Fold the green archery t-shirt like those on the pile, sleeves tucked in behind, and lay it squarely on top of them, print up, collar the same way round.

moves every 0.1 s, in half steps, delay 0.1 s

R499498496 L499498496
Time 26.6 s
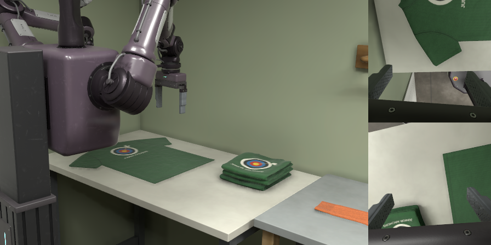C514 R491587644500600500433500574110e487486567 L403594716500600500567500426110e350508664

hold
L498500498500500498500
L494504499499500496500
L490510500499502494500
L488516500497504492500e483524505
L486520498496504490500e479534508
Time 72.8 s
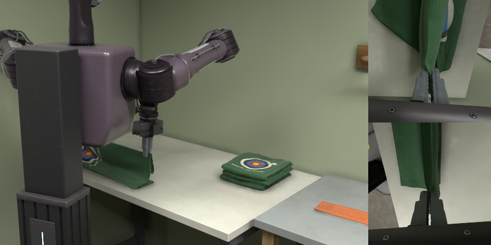C514 R471634652495600494566508574003e532531624 L393634723494600494434492425004e348537680

R512522508497500503500 L513520510
R513520510497500503500 L513518510497500503500
R513520510497500503500 L511518511497500503500
R513520512497500503500 L511518511497500503500
R513520512495502504500 L513518510495500504500
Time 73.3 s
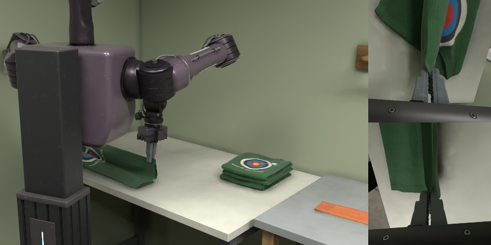C514 R474640656492599491566512574003e533535624 L396640727492599491434488426004e357540684

R513520512495500504500 L513518510495500504500
R513520512497500503500 L513518512497500503500
R513518512497500503500 L513518512498500505500
R513518510495500504500 L513518512496500506500
R513518512495500504500 L513516512
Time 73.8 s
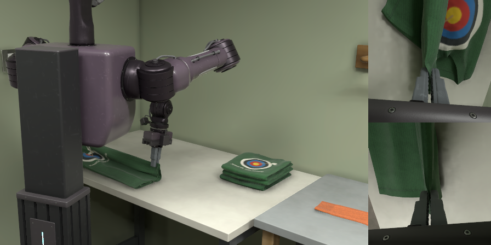C514 R477645660489598487566517573003e533539625 L400646731488598487435482426004e369544687

R514518514497500503500 L515516511497500503500
R514516514497500503500 L513516512497502503500
R516516513497500503500 L513514512497500503500
R516514513497500503500 L511514513497500503500
R514514514497500503500 L513514512497500503500
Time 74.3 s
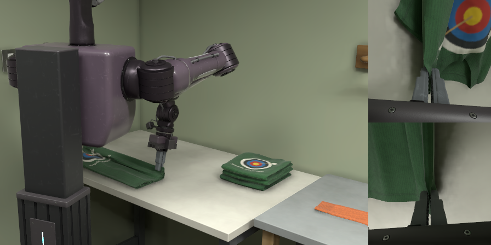C514 R481651664485598484565522573003e532542627 L404651735485598484435478427004e382551687

R511512513497500503500 L513510510497500503500
R511508511 L509508507
R509506507498500501500 L508506503499500503500
R506506504498500501500 L505504502
R505504502 L504502500
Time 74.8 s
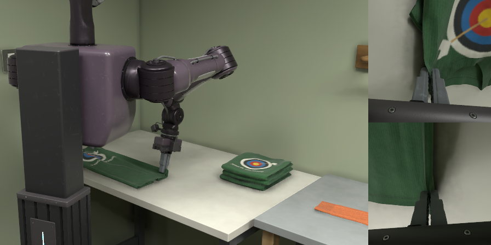C514 R484654668483597481564525572003e530544628 L407654739483597481436475428004e395558685

R505502502 L501500497
hold
L497496493498500501500
hold
L499498492
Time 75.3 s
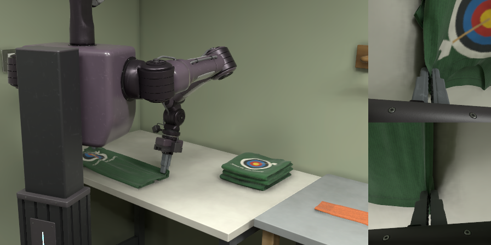C514 R485654668483597481565525572003e530544628 L408654740483597481436474428004e399561684

R499498498499500503500
hold
R499498496500500500500
hold
hold
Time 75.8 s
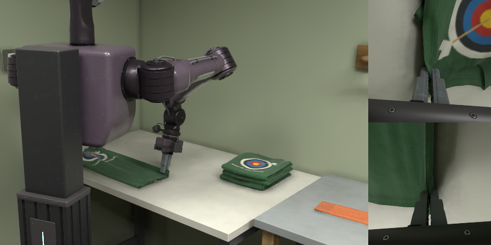C514 R485654668483597481564526572003e530544628 L408654740483597481436474428004e399561684

hold
hold
R503500501 L497500493503500497500e481490507
R505502502 L500500496507500495500e466480511
R503502503 L499500498508500493500e461484511
R503502503501500497500 L504500499510500492500
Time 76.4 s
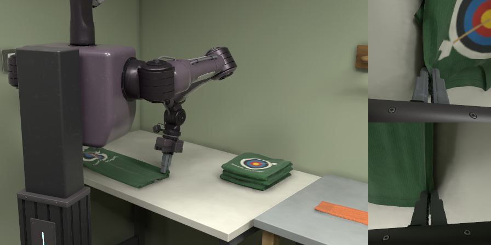C514 R486654669483597481564526572003e530545628 L408655740485598484435478427004e391557686

R506502504 L504500500510500492500
R505502502502500499500 L504500500508500493500
L502498499
hold
R502500499
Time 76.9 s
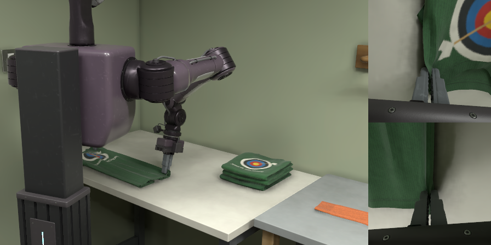C514 R486655670484597482564524572003e530545629 L409655741491599490434486426004e384554687

hold
hold
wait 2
L498498494
hold
hold
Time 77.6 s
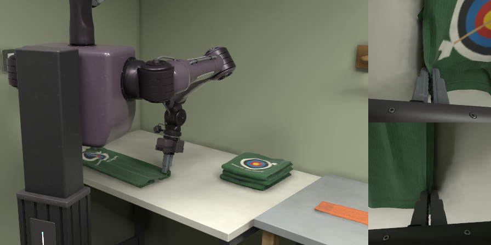C514 R487655670484597482565524572003e530545629 L409655741491599490434486426004e383554687

hold
hold
R501500497500500500521 L500498496500500500520
hold
hold
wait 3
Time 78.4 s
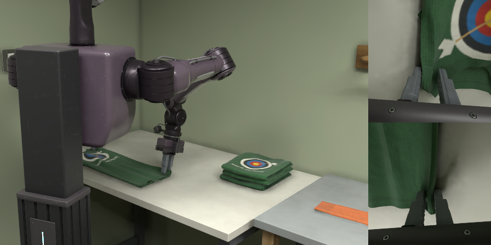C514 R487655670484597482565524572024e530545629 L409655741491599489434486426024e384554687

L498498494
hold
hold
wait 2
R503496501502500499500 L502496499502500499500
R507494506503500497500 L508494503505500496500
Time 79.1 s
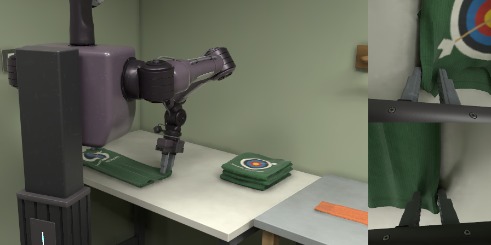C514 R487655670484597482565524572024e530544629 L409655741491599490434486426024e383554687

R511490513505500496500 L513490510509500494500
R515488516509500494500 L517486515510500492500
R518484519510500492500 L522482517509500490500
R518480519510500492500 L519478516510500492500
R518478519510500492500 L517476515510500492500
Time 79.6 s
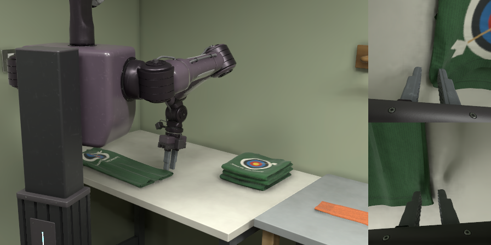C514 R491651675490599489566515574024e530541628 L414651746498600498433497426024e380552688

R517476515508500493500 L513474512510500492500
R513474512508500493500e494478500 L509474505
R509472507508500493500 L503472497
R506470504506500493500 L502470493498500501500
R505470502505500496500 L500470489
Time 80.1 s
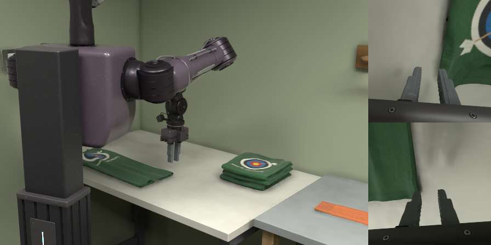C514 R494644679497600496566505575024e530535627 L416644748502600502433503426024e376548687

R505470502505500496500 L501470487499500503500
R505470502505500496500 L500470485499500503500
R502476499503500497500 L500476485
R499484498503500497500 L500482489498500501500
R499492498 L499492492
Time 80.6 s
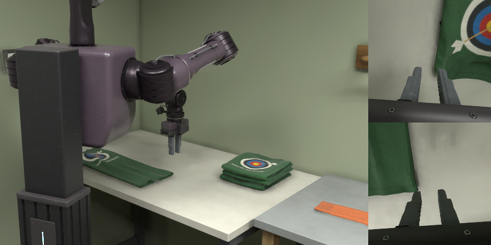C514 R495638680500600500566500575024e531531625 L417638745500600500433501426024e374544687

hold
hold
hold
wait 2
R497498499500504500538 L499498492500496500538
R496498501500508500500 L499498486502492499500
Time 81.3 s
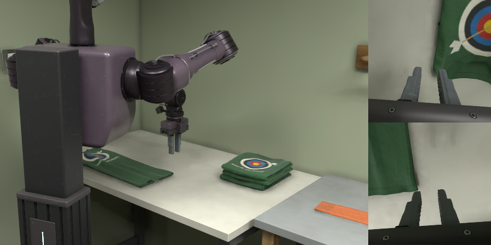C514 R495638680500600500567500574024e531531625 L417638744500600500434500425024e374544687

R493498505501514502500 L498498477501488497500
R490500506501518502500 L497498471501482497500
R487500510500524500500 L496498463501476497500
R483498511500528500500 L496498457502472495500
R479498512500530500500 L495500455502470495500
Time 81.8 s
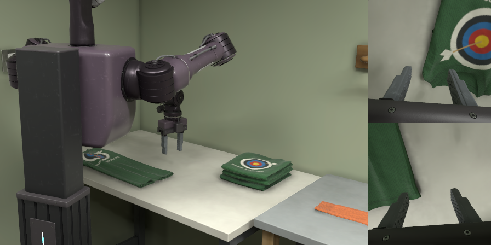C514 R492638683500600500580500560062e529533627 L416638737503600502450503414062e363544686

R477500513500530500500 L497498454502470495500
R475500514500530500500 L501498452502470493500
R478502515500532500500 L501500452502470493500
R475500514502530499500 L501502454502468495500
R475500514502530499500 L503500454502468495500
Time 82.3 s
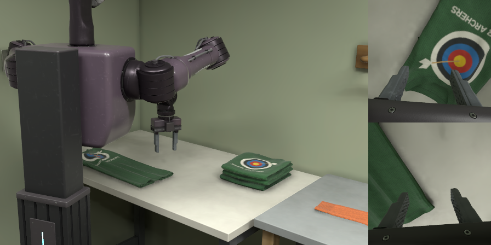C514 R485638687500600500594500534062e524537632 L415638724507600506477508403062e351546682

R474500515500530500500 L503500454502470495500
R474502515500530500500 L503500454500470496500
R472502515500530500500 L503502454500470496500
R472502515500532500500 L506502455502470495500
R470500516500532500500 L508500454502470493500
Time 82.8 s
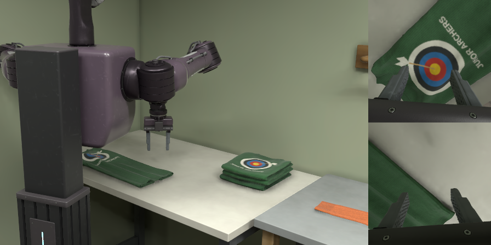C514 R477639692500600500600500504062e518541636 L416639713510599511507510401062e344549679

R466502518500530500500 L507500452502470493500
R462502519502530499500 L510502449500470494500e493504494
R455504522502530499500 L512504444499470492500e493504498
R450506522500530500500 L515508440499470492500e496508500
R448508520500530500500 L515508440499470492500
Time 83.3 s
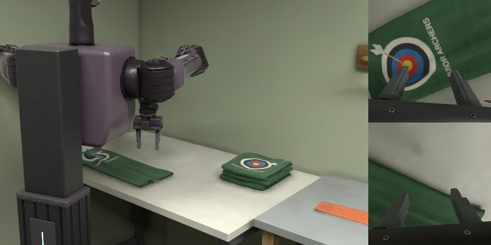C514 R466640698500600500597500475062e506545642 L419640698514598514536508407062e340550677

R447508523501530502500 L518508441499470492500
R447510523503530501500 L516510442499470492500
R452512519502532499500 L516510447499470492500
R457512517500532500500 L514512454499470492500
R466512513500530500500 L511514463499470492500
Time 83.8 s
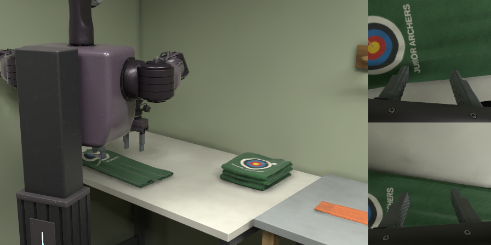C514 R452643705500600500585500447062e490552645 L423643684517597518561504421062e341554678

R476514509502528499500 L509514473501472491500
R486516503502522499500 L507516484500478494500
R496516500500514500500 L503518492499486496500
R501518497 L501518497
R503518497501502502500 L499516498502498499500
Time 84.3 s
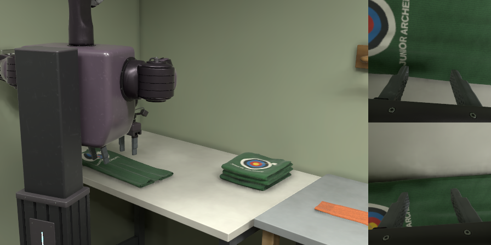C514 R448648707500600500575499433062e483556646 L424648681518596520574500433062e342558678

R500512496 L501512497e505500502
R500506496 L503508497500500500500
R502502495
L499500498
hold
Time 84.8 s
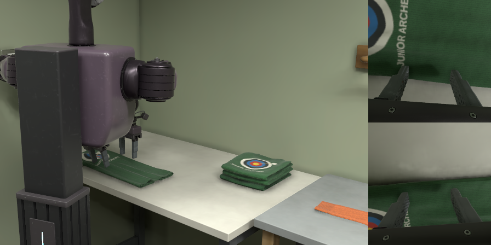C514 R448651707500600500574500433062e483558646 L424651681518596521575500433062e343558678

R501498497
hold
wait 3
R502498495 L502498499
R502498493
L504498499
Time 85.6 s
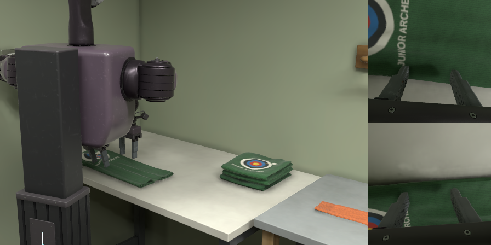C514 R448651707500600500574500433062e483558646 L424651681518596521575500433062e343558678

hold
hold
hold
R503500497 L499502498
R503504497 L502506499499500503500
R500510496 L502510499495500504500
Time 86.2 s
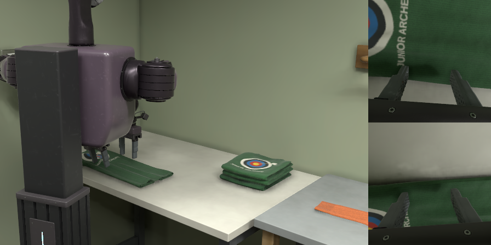C514 R448651707500600500574500433062e483558645 L424651681518596520575500433062e343559679

R500512496 L504512499495500504500
R500514496 L501512497495500504500
R500514496 L501512497495500504500
R501512497 L502512499495500504500
R501510497 L502512499495500504500
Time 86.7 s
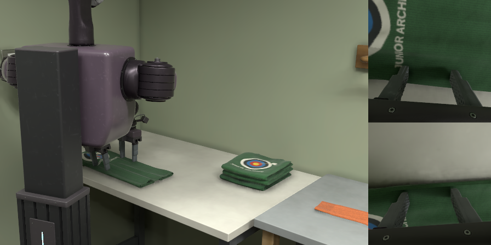C514 R448655707500600500574500433062e481560645 L425655681514598516575500433062e347560680

R500510496 L502510499495500504500
R502508495 L501508497497500503500
L501504497
hold
hold
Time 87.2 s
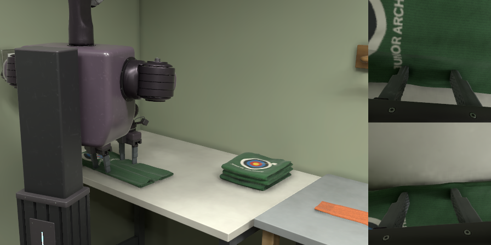C514 R448657707500600500574500433062e480561645 L425657681512598513575500433062e349561681

R501502497500500500497 L501502497500500500497
hold
hold
R502502495500500500496 L499502498500500500508
L499502498500500500497
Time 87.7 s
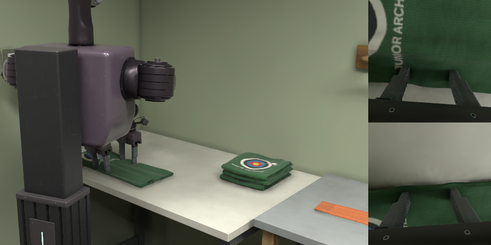C514 R448657707500600500574500433058e480561645 L425657681512598513575500433059e349561681

R502502495500500500497
hold
R502502495500500500497 L500502500500500500508
L500502500500500500497
R500502496500500500497
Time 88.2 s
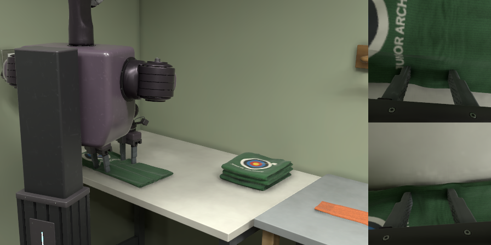C514 R448657707500600500574500433053e480561645 L425657681512598513574500433056e348561681

hold
R502502495500500500497
L501502497501500502497
R502502495500500500497
L499502498500500500497
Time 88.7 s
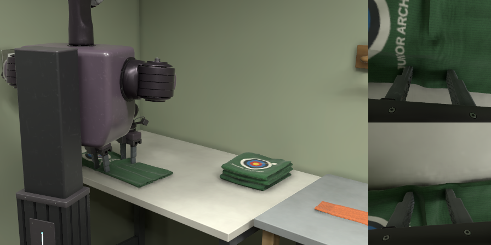C514 R448657707500600500574500433044e480561645 L425657681511599513574500433051e349561681

R502502495500500500497
L499502498500500500497
R500502496500500500497
L499502498500500500497
R502502495500500500497
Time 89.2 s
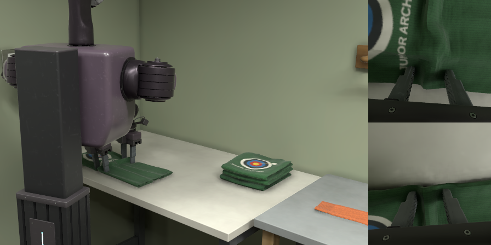C514 R448657707500600500574500433039e480561645 L425657681512599513574500433042e349561681

L499502498502500499497
R500502496500500500497
L499502498501500502497
R502502495500500500497
L501502497500500500497
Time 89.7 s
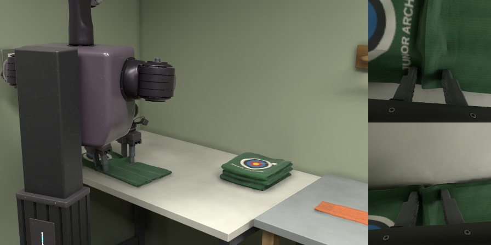C514 R448657707500600500574500433030e480561645 L425657681512598513574500433037e349561681

R502502495500500500497
L499502498500500500497
R502502495500500500497
L500502500500500500497
R500502496500500500497
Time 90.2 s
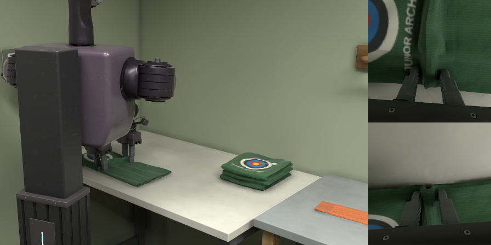C514 R448657707500600500574500433025e480561645 L425657681512598513574500433029e349561681

L499502498501500502497
R502502495500500500497
L499502498500500500497
R502502495500498500497
L499502498500500500497
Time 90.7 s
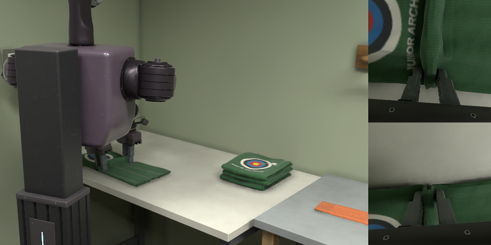C514 R448657707500600500575500433017e481561645 L425657681512598513574500433023e349561681

R502502495500500500497
L499502498500500500497
R502502495500500500497
L499502498501498502497
R501502497500500500497
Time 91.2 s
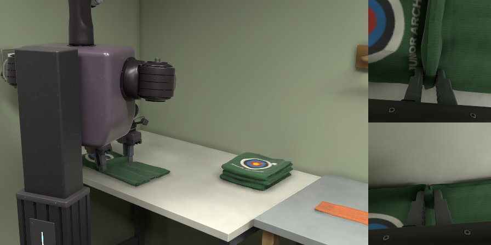C514 R448657707500600500575501433012e481561645 L425656681511599513575500433016e349561681

L500504500500500500497
hold
L499502498500500500497
hold
L501504497500500500497
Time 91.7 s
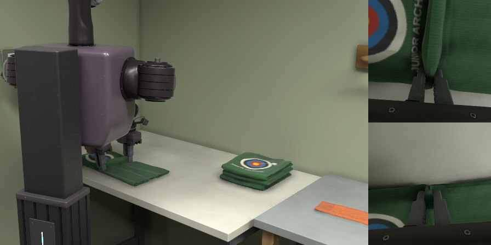C514 R448657707500600500575500433011e480561645 L425656681512599513575500433011e349561681

hold
hold
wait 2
R502498495500500500496 L499498498500500500497
R502494495 L499494498
R502486495 L501486497
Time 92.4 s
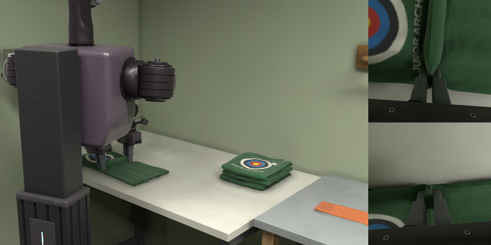C514 R448656707500600500575500433010e481561645 L425656681512599513574500433007e348561681

R500478496 L501476497
R500468496 L501468497502500499497
R502462495500500500497 L500464496
R502460495 L501460497
R502460495 L501460497e501476502
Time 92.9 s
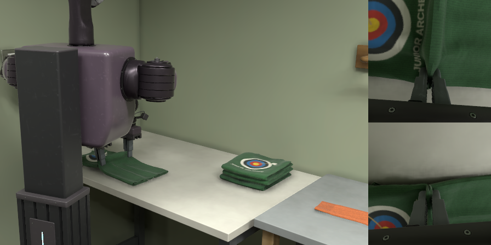C514 R448649707500600500575500433007e484556646 L425649681512598513574500433006e347557681

R502460495 L501460497
R502458495e500466500 L501460497
R500458496e496464500 L499460498
R501458497e494464500 L501458497e503472501
R502460495e495466498 L501460497e508464503
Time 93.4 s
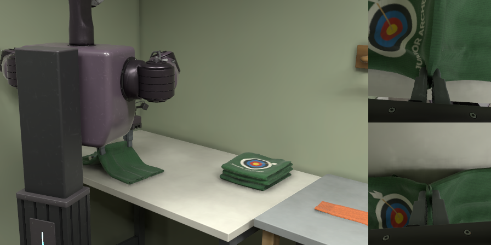C514 R448638707500600500574500433007e486547646 L425638681512598513575500433006e346550681

R504460494e497468497 L503460497e503466501
R504460494e499470496 L504460494e504468500
R506460493e499468496 L504460494e506462498
R505460491e500472496 L506460493e510458498
R507460491e500470496 L506458493e511458496
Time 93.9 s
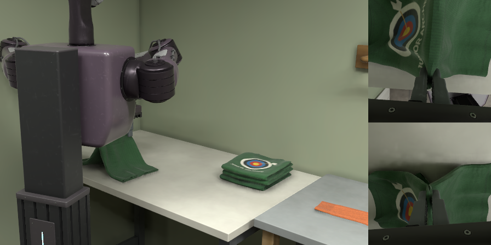C514 R449627706500600500575500433007e487537644 L425627681512598513575500433006e347540680

R507458491e500466494 L507458491e510456494
R509460490e502472493 L509460490e510458494
R508460488e504476494 L509460490e508466493
R508460488e503472492 L509460490e510466492
R509462490e500468489 L509462490e510464492
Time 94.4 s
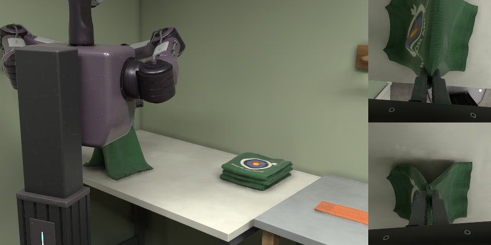C514 R450616705500600500574500433007e490528642 L427616679512598513575500433006e349528678

R511464489 L509464490e510470492
R509468490 L507468491e508476493
R507474491 L506474493e508480493
R506484493 L505482496e508482493
R504490494e492492497 L505490496e507484495
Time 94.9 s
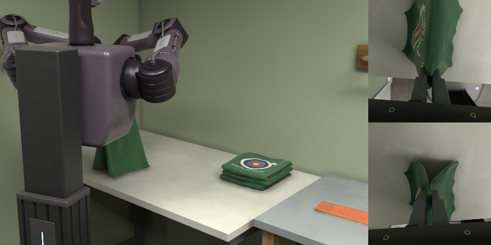C514 R452608703500600500575500433007e492522640 L429608677512598513574500433006e351521676

L503494497
R500496496 L500496496500500500500
hold
hold
hold
hold
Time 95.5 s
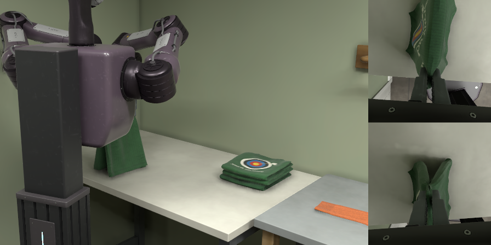C514 R452607703500600500575500433007e491521639 L429607677512598513575500433006e351520675

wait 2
R503496497 L503496497
R503492497 L503492497
R502486495500502500500 L502486495500502500500
R504480494 L504480494
R505474491500502500500e495482493 L505474491500502500500
R507472491500502500500e493474488 L507470491
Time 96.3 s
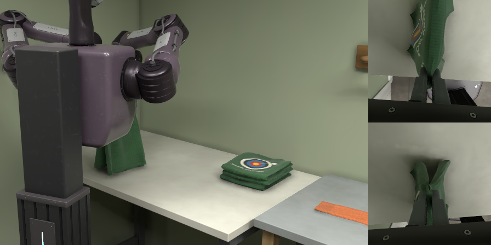C514 R453604702500600500574500433007e492518638 L430604677512598513574500433006e351518675

R509470490500504500500 L507468491501504502500
R509466490 L506468493e503472486
R510466487500504500500 L507468495500504500500e501466480
R512470487500504500500e504480488 L505468496500504500500e499476486
R513472489500508500500e503476486 L505472496500508500500e498488490
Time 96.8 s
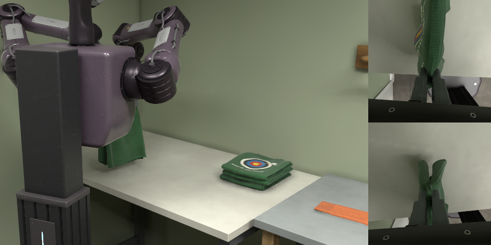C514 R455596700500600500571500430007e493512634 L431595676512598512572500430006e351511671

R515474488500514500500e508482486 L504474499503514501500
R519476488503518501500e517490489 L506476504503518501500
R522478489503520501500e522492489 L511478506503520501500
R527480492503522501500e519488488 L514480509503522501500
R529480493501522502500e516484485 L516480513503522501500
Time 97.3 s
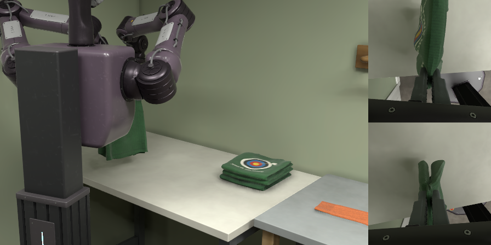C514 R460589698499600502560502420007e498507630 L433589677513598512560502420006e351509669

R533480491501522502500e519488484 L517480515503522501500e514484492
R533482491503522501500 L517482515503522503500e518474486
R535484491503522501500 L519482516503522503500e520480492
R538484492503520501500 L522484517503520501500e521488498
R538486492503520501500 L524488517503520501500
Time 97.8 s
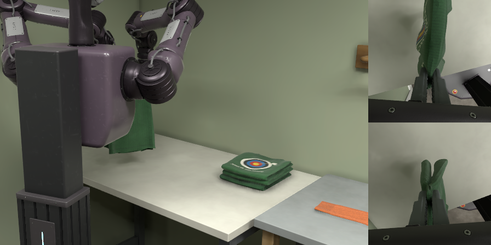C514 R469585696498600504543504410007e505504625 L438584682514598511542504410006e355504667

R538488492503520501500 L524488517504520500500
R539490491504520500500 L527488515506520500500
R541490490506520500500e528492478 L531488514506520500500
R545488489507520502500e524486473 L536490514505520502500
R548488490505520502500e525492475 L540490514505520502500
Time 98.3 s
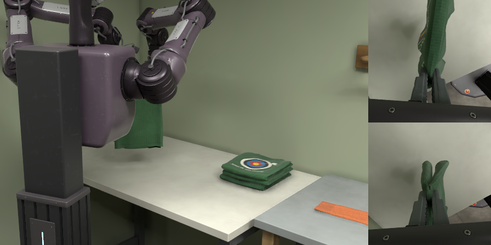C514 R480582695499600509525509404007e514502619 L445581687516598513525509403006e362502667

R550492491505520502500e529500480 L546490512506520500500
R551492493504520500500 L548490513506520500500
R551492493504520500500 L551492515506520500500e551502510
R552492490506520500500 L553494514506518500500
R550494491506518500500 L549494511506516500500
